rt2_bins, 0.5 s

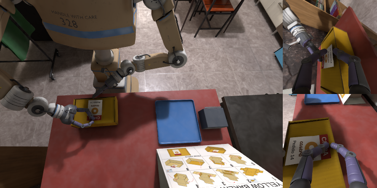R 446 -4 98, 9 73 -68, 99 -12 1, 3, tips 0 -10 146, 0 9 146. L 313 0 110, 58 -74 -34, -51 0 -86, 14, tips 0 16 146, 0 -15 147. Base. Camera 574 223 800, -37 4 -93, -1 100 5

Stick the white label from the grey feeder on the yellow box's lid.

0 128 128 128 128 128 128 252 128 128 128 128 128 128 130 155 136 128 152 137 225 128 128 128 128 128 128 128 128 128
